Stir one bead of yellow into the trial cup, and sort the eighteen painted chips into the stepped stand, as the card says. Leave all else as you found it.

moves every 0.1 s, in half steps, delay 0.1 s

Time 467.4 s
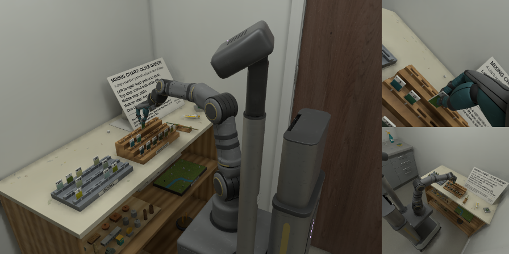C528 R445657549489599506415488551000t513536604i518543606m508546605e523607476

hold
hold
hold
Rt508534479
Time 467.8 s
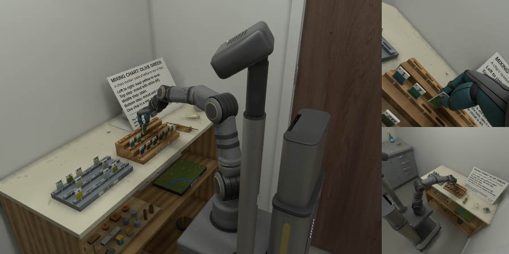C528 R445660550489599506415488551000t512536604i518543606m504546605e523607476

R500502500500504500500
R502510499500516500500
R502518499501528502500
R502520499501526502500
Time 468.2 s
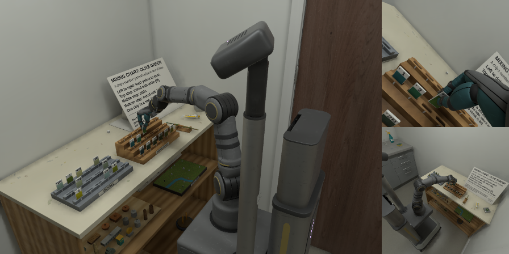C528 R446661550490599506417488554000t512536604i518543606m504546605e523607475

R502520499
R500516500
R501516502
R500518500
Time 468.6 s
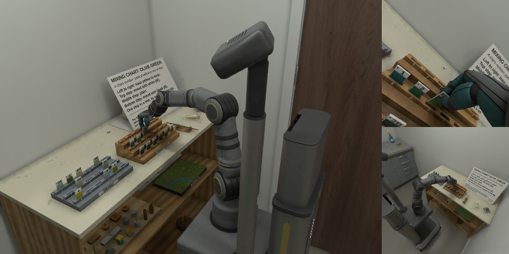C528 R446664550489599508423487562000t512536604i518543606m504546605e523606474

R500518500
R500514500
hold
hold
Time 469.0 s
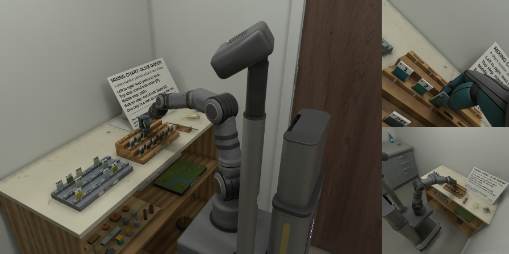C528 R446667549489599508423487562000t512536604i518543606m504546605e523606475

hold
hold
R499504502
R499508502t506527486i497481490m500489494
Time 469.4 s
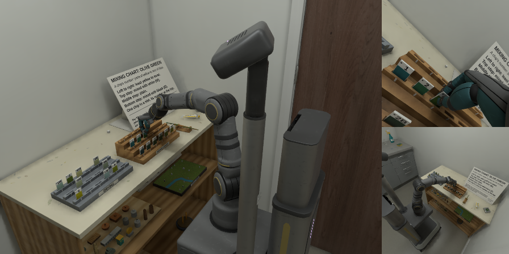C528 R446667550489599508423487562000t512536604i518543606m504546605e523607475

Rt502510496i499493497m500496498
R500506500t500499500i500501500m501500500
Rt500499500i500502500m501502500
Rt500499500i500502500m500502500
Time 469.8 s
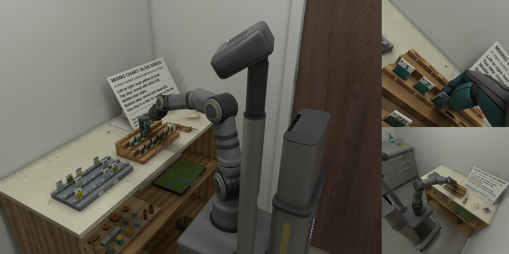C528 R446668550489599508423487562000t512534605i518545606m503547606e523607475

Rt500499500i500502500m500503500
Rt500495500i500506500m501506500
Rt501491499i500508499m500508499
Rt501493500m500505500
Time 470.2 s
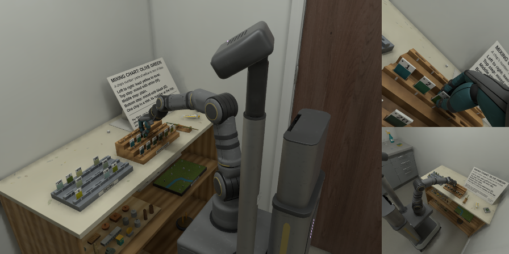C528 R446669550489599508423487562007t512531605i518549606m504551605e523607475

Ri499504500m500501500
Ri499501500
hold
hold
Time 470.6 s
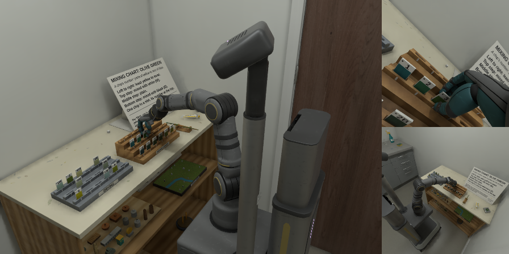C528 R446669550489599508423487562017t513525605i518554605m504554605e523607475

R500480500
R500460500
R498432499
R492416494
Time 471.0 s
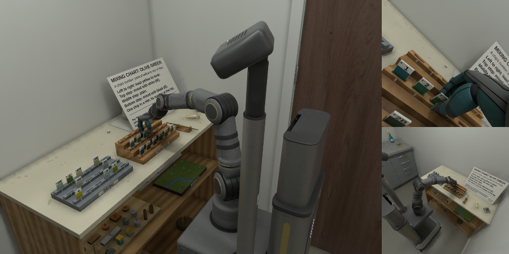C528 R446665549489599508423487562016t513525605i517554605m504554605e523606474

R475408474
R458416450
R438442427500498500500
R423474411500494500500
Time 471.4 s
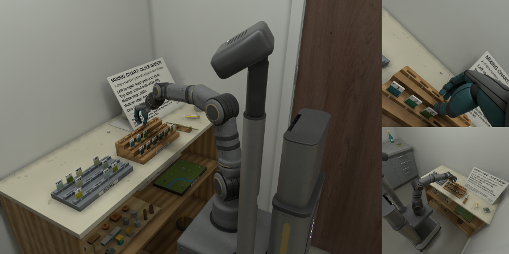C528 R442651545489599508423487562016t513525605i517554605m504554605e523606471

R416502402500492500500
R413514399
R413520399500494500500
R412522397500494500500
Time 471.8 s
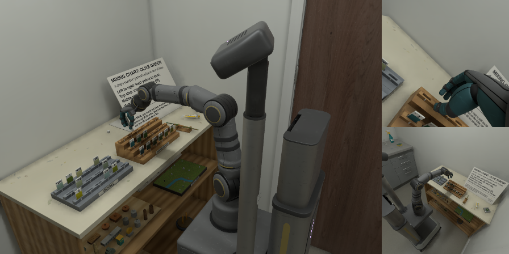C528 R428651529490599507421487559016t513525605i517554605m504554605e521606470

R412522397500494500500
R412522397498494499500
R413522399498494499500
R412522397500494500500
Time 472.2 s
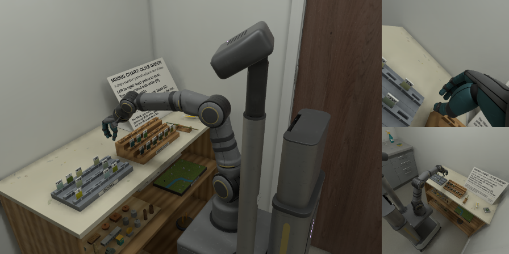C528 R414654513490599507419488557016t513525605i517554605m504554605e515608471

R412522397500494500500
R412522397500494500500
R415522400500494500500
R418522404500494500500
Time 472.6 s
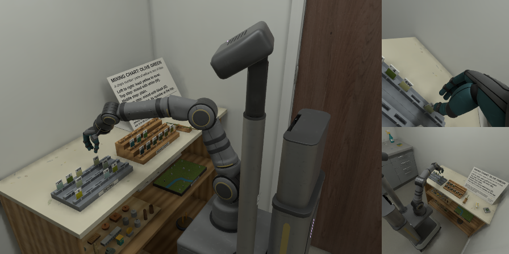C528 R400658496491599506417489554016t513525605i517554605m504554605e504612472

R428522415500494500500
R439522429
R454526445
R467526460501498502500
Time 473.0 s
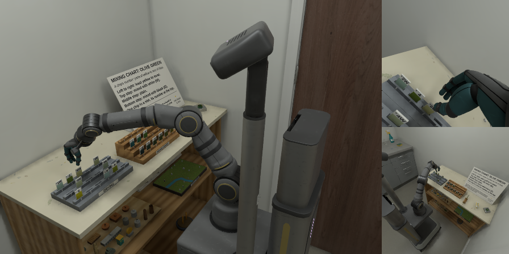C528 R388662482491599506415489552016t513525605i517554605m504554605e494617470

R480520477
R490510488
hold
hold
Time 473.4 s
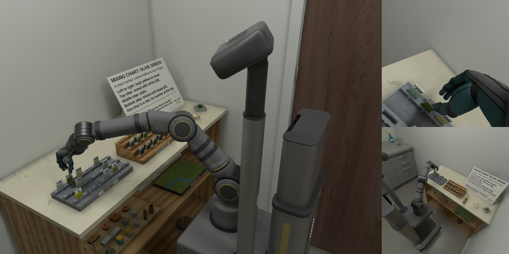C528 R385665478490599506415489551016t513525605i517554605m504554605e491619469

R501500502
hold
hold
hold
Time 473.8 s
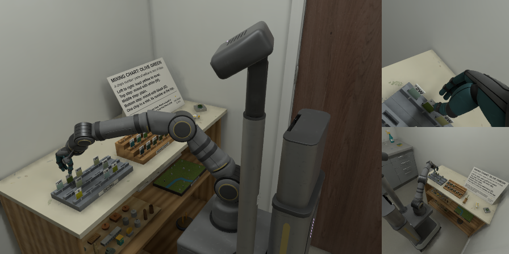C528 R385665478490599506415488551016t513525605i517554605m504554605e491619469

hold
hold
R501518504
R501536504e499502511
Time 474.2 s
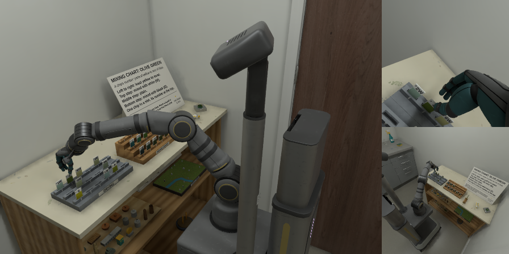C528 R385665478490599506415488551016t513525605i517554605m504554605e491619469

R501550504e497504509
R501550504
R501534502
hold
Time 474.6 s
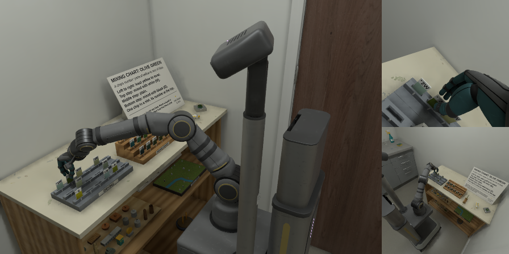C528 R385672479490599506415488551016t513525605i517554605m504554605e491619471

hold
Rt500504499i500498500m500497500
Rt500507499i500496500m500495500
Rt500506500
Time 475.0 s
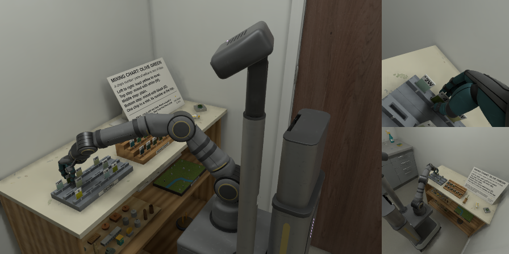C528 R385674479490599506415488551014t513526605i517553605m504552605e491619471

Rt500504500i500496500m500495500
Rt500504500i500496500m500495500
Rt500504500i500496500m500495500
Rt500504500i500495500m500495500
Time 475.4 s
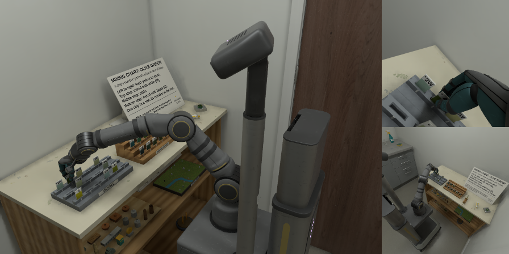C528 R385674479490599506415488551002t513532604i517548605m504546605e491619471

Rt500499500i500495500m500499500
Rt500502499i500497500m500499499
Rt501516494i500493496m500495497
Rt503528486i499486492m500491495
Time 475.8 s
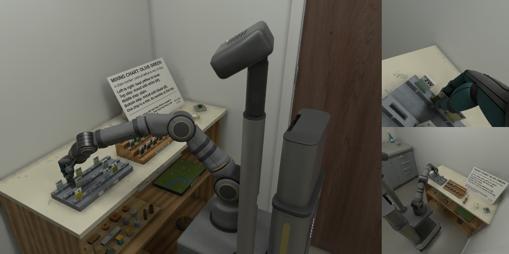C528 R385674479490599506415488551000t513532605i518544606m504545605e491619470

Rt505535479i498480488m501488493
Rt505532480
R501500502t505531481
hold
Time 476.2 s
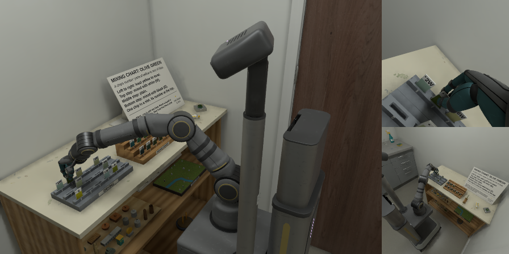C528 R385674478490599506415488551000t512536604i518544605m501544605e491619470

Rm504488493
hold
hold
R501478502
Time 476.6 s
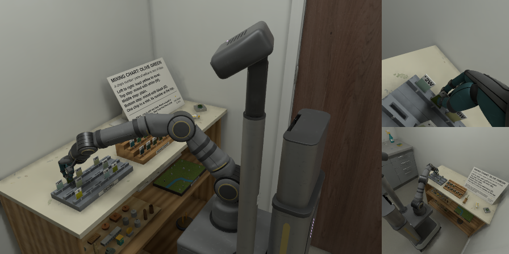C528 R385674479490599506415488551000t512536604i518544605m501544605e491619471

R501456502
R501422502
R504398505
R517384520
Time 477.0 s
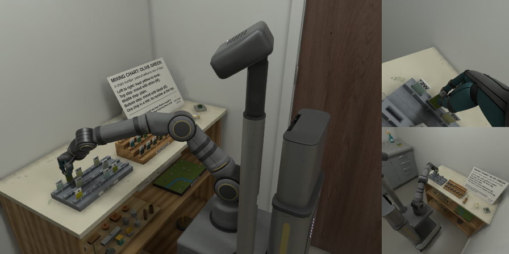C528 R385666479490599506415488551000t512536604i518544605m501544605e492619470

R533384538i498479488m504487493
R554406567
R572432587
R586462603
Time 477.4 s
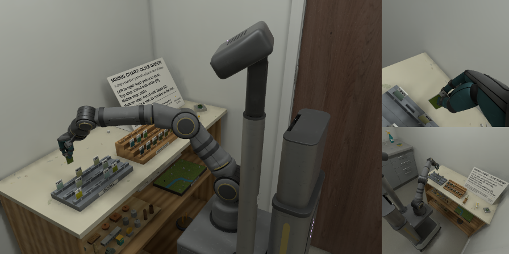C528 R390649485490599506415488551000t513536604i518544605m501544605e498615472

R591480612
R593488614
R593492614
R593492614
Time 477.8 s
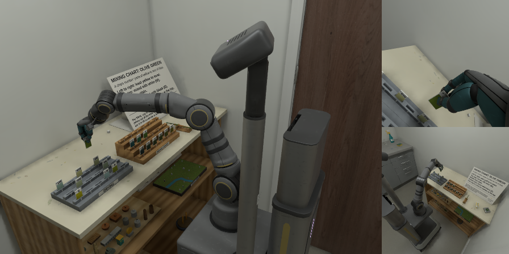C528 R405646503490599506415488551000t513536604i518544605m501543605e511609473

R593492614
R594492616
R593492614t504531482m503487492
R594492616
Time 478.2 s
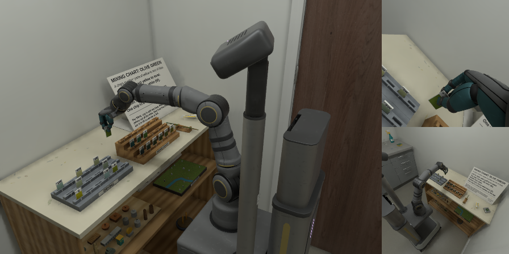C528 R420644521490599506415488551000t513536604i518544605m501543605e519607472

R593492614500500500500
R591492614m500488493
R593494614
R591502612
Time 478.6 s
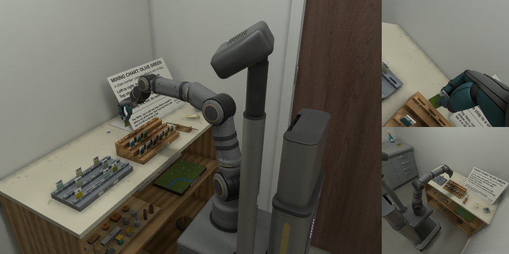C528 R435643539490599506415488551000t513536604i518544605m506544605e522607474

R590518609m498490494
R574552592
R557584570
R534594544m500488493e512506526
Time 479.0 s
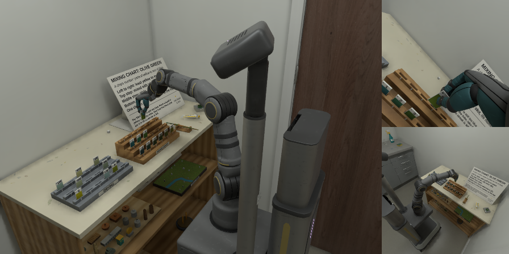C528 R448647555490599506415488551000t513536604i518544605m504544605e523608480

R517586522
R506556506
Rm502487492
hold
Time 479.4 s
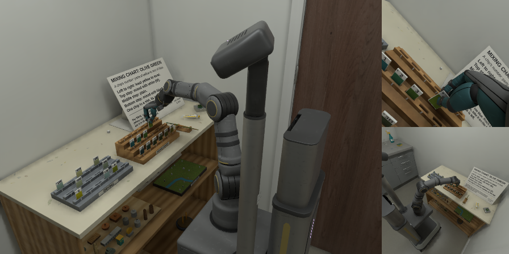C528 R451660559490599506415488551000t513536604i518544605m502544605e525608482

hold
hold
hold
hold
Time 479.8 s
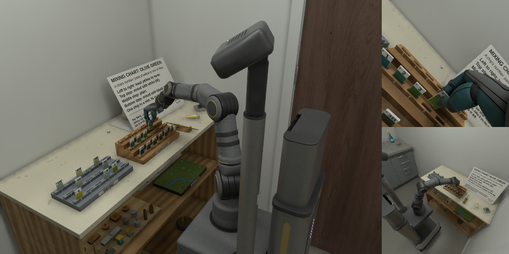C528 R451661559490599506415488551000t513536604i518544605m503544605e525608482

hold
R498500501
hold
hold
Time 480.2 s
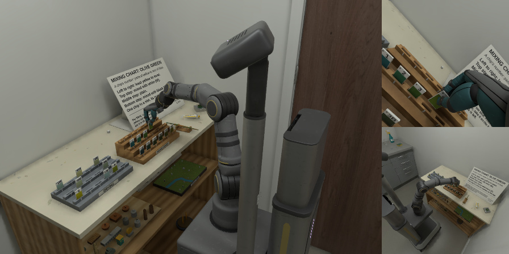C528 R451661559490599506415488551000t513536604i518544605m504544605e524608482

R500508500502494501500
R502516499507490502500
R502522499507490502500
R502520501
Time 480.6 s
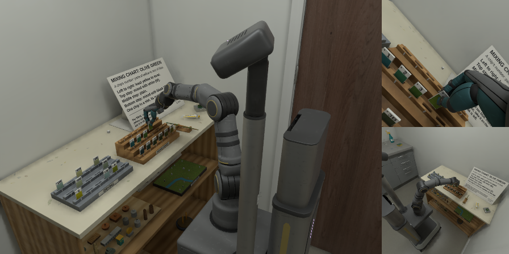C528 R451662559489599508413487548000t513536604i518544605m504544605e525608482

R500518500
R500516500
R500518500
R500518500
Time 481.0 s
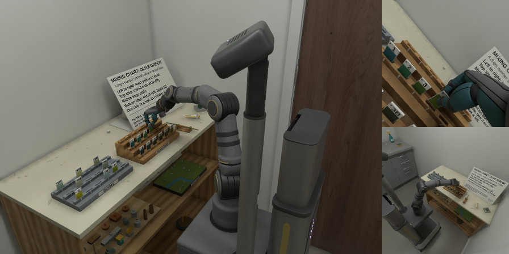C528 R452665559489599509413486546000t513536604i518544605m504544605e525608482

R501514502
hold
hold
hold
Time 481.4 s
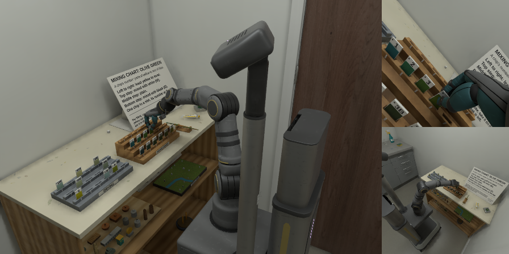C528 R452667559488599509413486546000t513536604i518544605m504544605e525608483

hold
R498504501
R498508501t502524488i499483491m501490495
R498510501t500509497i499494498m500497499
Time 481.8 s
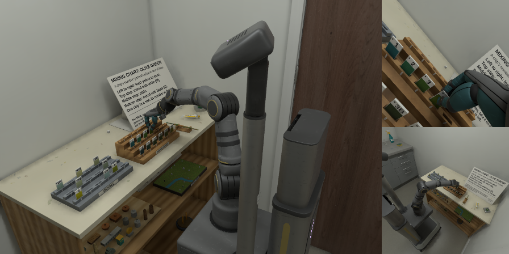C528 R452667559488599509413486546000t513536604i518544605m504544605e525609483

R500506500t500499500i500501500m499500500
Rt500499500i501501500m499501500
Rt500499500i501502500m500502500
Rt500499499i500502499m500503499
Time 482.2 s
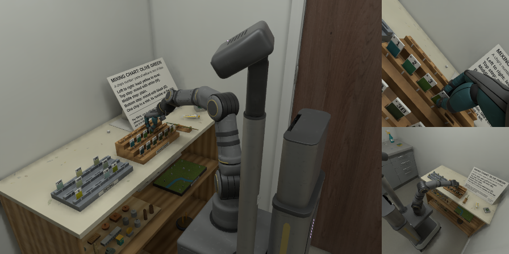C528 R452668559488599509413486546000t513533604i518546605m504546606e525609483

Rt500494500i500506500m500506500
Rt500491500i500507500m500507500
Rt500493500
Rt500496500i500502500
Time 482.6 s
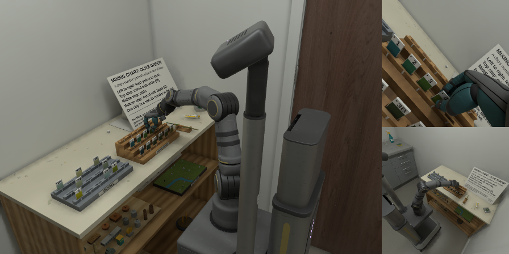C528 R452668559488599509413486546013t513527604i518552605m504552605e525609483

hold
hold
hold
hold
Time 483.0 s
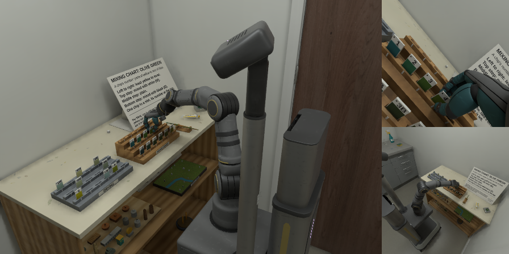C528 R452668559488599509413486546016t513525604i518553605m504554605e525609483

R500480500
R500460500
R498432499
R495418491
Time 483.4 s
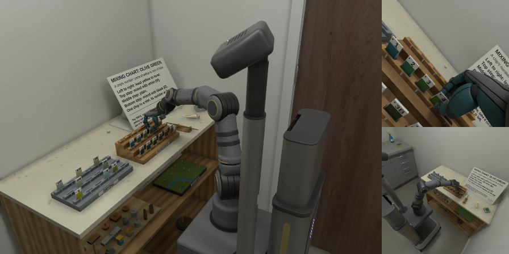C528 R452665559489599509413486546016t513525604i518553605m504554605e525608482

R484410467
R473418439
R461448412
R453482393498502499500
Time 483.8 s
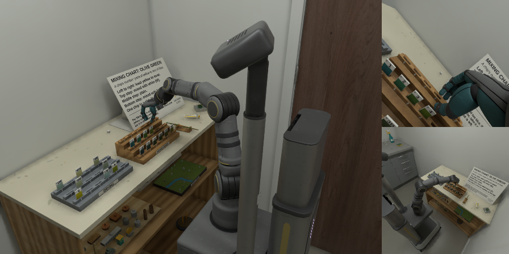C528 R449651553488599509413486546016t513525604i518553605m504554605e525606475

R449508382
R446522378496504499500
R446526378
R446530378498502499500
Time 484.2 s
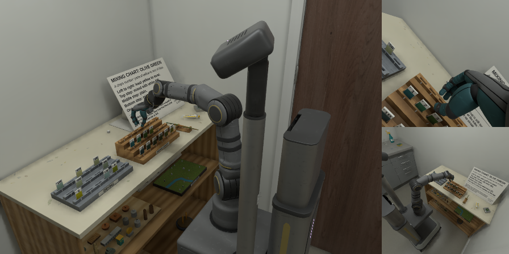C528 R441652535489599508413487548016t513525604i518553605m504554605e526605465

R449528380498502499500
R449530380498502499500
R449528382498502499500
R450530385498502499500
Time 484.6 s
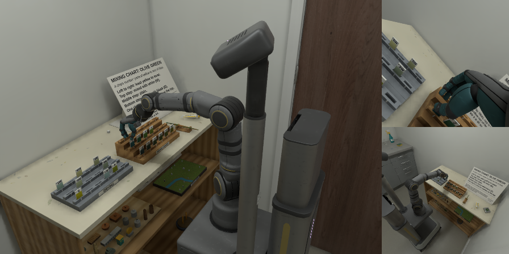C528 R432657515490599507414488549016t513525604i518553605m504554605e526604459

R455526399498502499500
R462526416
R470528436498502501500
R479528452
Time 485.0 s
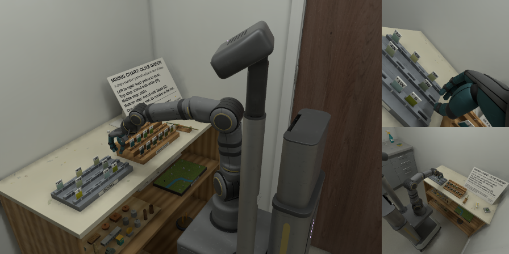C528 R425661499491599506414489550016t513525604i518553605m504554605e526605458

R487522471
hold
hold
hold
